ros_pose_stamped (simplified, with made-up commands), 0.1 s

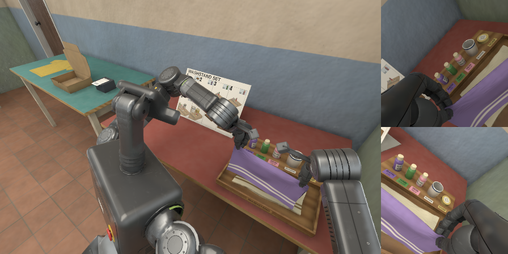R 478 -303 204, 0 0 -100, 97 24 0, 0, tips 15 38 125, 24 53 125, 8 54 126, -10 43 56, -22 42 51. L 443 -74 203, 0 0 -100, -100 -5 0, 0, tips 16 -41 124, 23 -56 124, 7 -54 127, -10 -43 56, -22 -42 51. Base. Camera 5 -358 707, 46 62 -64, 80 -61 -2
right_pose: {position: {x: 0.4775, y: -0.3031, z: 0.2044}, orientation: {x: -0.616, y: -0.788, z: 0.000, w: 0.002}}
right_gripper: {position: 0.0004}
right_thumb: {thumb_x: 0.0151, thumb_y: 0.0381, thumb_z: 0.1248}
right_index: {index_x: 0.0240, index_y: 0.0526, index_z: 0.1250}
right_middle: {middle_x: 0.0080, middle_y: 0.0544, middle_z: 0.1265}
right_ring: {ring_x: -0.0100, ring_y: 0.0431, ring_z: 0.0557}
right_little: {little_x: -0.0219, little_y: 0.0419, little_z: 0.0508}
left_pose: {position: {x: 0.4427, y: -0.0741, z: 0.2034}, orientation: {x: -0.723, y: 0.691, z: 0.000, w: 0.003}}
left_gripper: {position: 0.0000}
left_thumb: {thumb_x: 0.0161, thumb_y: -0.0405, thumb_z: 0.1243}
left_index: {index_x: 0.0227, index_y: -0.0556, index_z: 0.1242}
left_middle: {middle_x: 0.0071, middle_y: -0.0539, middle_z: 0.1269}
left_ring: {ring_x: -0.0101, ring_y: -0.0431, ring_z: 0.0559}
left_little: {little_x: -0.0219, little_y: -0.0419, little_z: 0.0507}
base: {forward: 0.0000, left: 0.0000, turn_left: 0.000}

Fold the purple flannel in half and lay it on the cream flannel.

right_pose: {position: {x: 0.4802, y: -0.3158, z: 0.2050}, orientation: {x: -0.570, y: -0.821, z: 0.000, w: 0.003}}
right_gripper: {position: 0.0000}
right_thumb: {thumb_x: 0.0187, thumb_y: 0.0689, thumb_z: 0.1103}
right_index: {index_x: 0.0203, index_y: 0.0402, index_z: 0.1191}
right_middle: {middle_x: 0.0047, middle_y: 0.0378, middle_z: 0.1175}
right_ring: {ring_x: -0.0104, ring_y: 0.0427, ring_z: 0.0557}
right_little: {little_x: -0.0215, little_y: 0.0419, little_z: 0.0508}
left_pose: {position: {x: 0.4218, y: -0.0916, z: 0.2043}, orientation: {x: -0.761, y: 0.649, z: 0.001, w: 0.003}}
left_thumb: {thumb_x: 0.0188, thumb_y: -0.0679, thumb_z: 0.1114}
left_index: {index_x: 0.0215, index_y: -0.0464, index_z: 0.1205}
left_middle: {middle_x: 0.0047, middle_y: -0.0366, middle_z: 0.1175}
left_ring: {ring_x: -0.0102, ring_y: -0.0434, ring_z: 0.0557}
left_little: {little_x: -0.0212, little_y: -0.0411, little_z: 0.0514}
